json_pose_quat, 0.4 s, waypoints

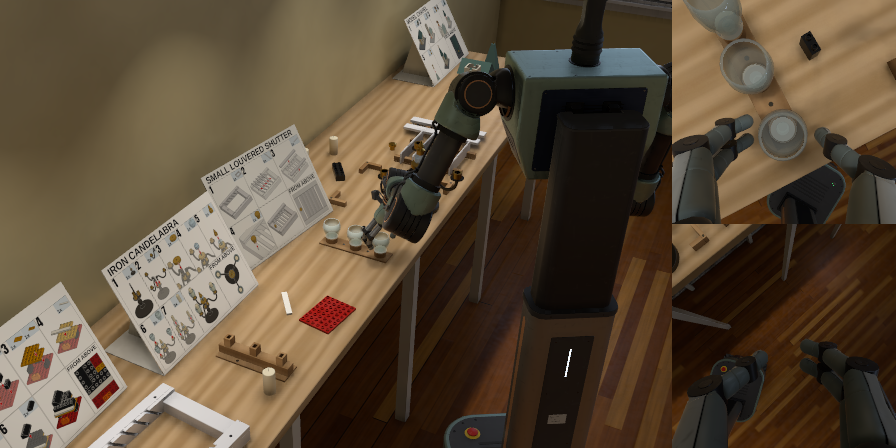R 464 -216 279, 35 2 -94, 32 -94 10, 35, tips 0 -26 146, 12 26 147, -12 25 146. L 358 396 64, 27 15 -95, 48 -88 0, 67, tips 0 43 145, 12 -41 146, -12 -41 146. Base. Camera -1676 670 1424, 84 -6 -54, -7 -100 0
{"right": {"position": [0.464, -0.216, 0.279], "rotation": [0.020, 0.969, 0.169, 0.178], "gripper": 0.035, "thumb": [0.000, -0.026, 0.146], "index": [0.012, 0.026, 0.147], "middle": [-0.012, 0.025, 0.146]}, "left": {"position": [0.358, 0.396, 0.064], "rotation": [0.039, -0.958, -0.242, -0.149], "gripper": 0.067, "thumb": [0.000, 0.043, 0.145], "index": [0.012, -0.041, 0.146], "middle": [-0.012, -0.041, 0.146]}, "base": [0.000, 0.000, 0.000]}

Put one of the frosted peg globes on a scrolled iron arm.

{"right": {"position": [0.464, -0.216, 0.280], "index": [0.012, 0.026, 0.146]}, "left": {"position": [0.357, 0.396, 0.061], "rotation": [0.039, -0.958, -0.242, -0.150], "gripper": 0.060, "thumb": [0.000, 0.038, 0.145], "index": [0.012, -0.037, 0.146], "middle": [-0.012, -0.037, 0.146]}}
